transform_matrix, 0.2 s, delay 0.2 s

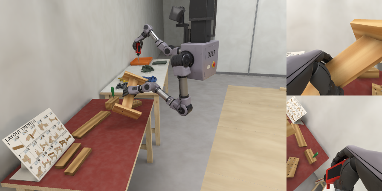R 718 -118 549, 14 -5 -99, 68 73 6, 31, tips -6 21 121, 22 63 124, 5 71 125, -14 79 122, -32 66 109. L 479 290 240, 65 -21 -73, -67 -62 -41, 70, tips 13 -5 124, 25 -91 126, 5 -89 126, -15 -93 121, -39 -98 105. Base. Camera -650 1420 801, 62 -71 -34, -77 -64 -6
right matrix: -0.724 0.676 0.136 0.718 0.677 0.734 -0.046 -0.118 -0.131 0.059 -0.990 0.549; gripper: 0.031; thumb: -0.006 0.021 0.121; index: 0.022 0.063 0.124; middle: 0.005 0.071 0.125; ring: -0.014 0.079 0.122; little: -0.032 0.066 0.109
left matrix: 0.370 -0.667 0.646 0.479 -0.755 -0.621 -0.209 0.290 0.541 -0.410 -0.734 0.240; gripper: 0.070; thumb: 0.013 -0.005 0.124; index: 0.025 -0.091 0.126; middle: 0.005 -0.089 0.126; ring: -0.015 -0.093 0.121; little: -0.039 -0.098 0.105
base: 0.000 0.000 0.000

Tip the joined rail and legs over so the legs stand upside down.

right matrix: -0.724 0.676 0.139 0.718 0.676 0.735 -0.052 -0.116 -0.137 0.056 -0.989 0.549; gripper: 0.017; thumb: 0.011 0.067 0.104; index: 0.020 0.040 0.114; middle: 0.005 0.053 0.118; ring: -0.012 0.071 0.121; little: -0.031 0.066 0.109
left matrix: 0.370 -0.668 0.645 0.479 -0.756 -0.620 -0.209 0.293 0.540 -0.410 -0.735 0.243; gripper: 0.055; thumb: 0.019 -0.055 0.111; index: 0.024 -0.065 0.125; middle: 0.005 -0.077 0.124; ring: -0.014 -0.084 0.122; little: -0.039 -0.097 0.105
base: 0.005 -0.003 -0.090
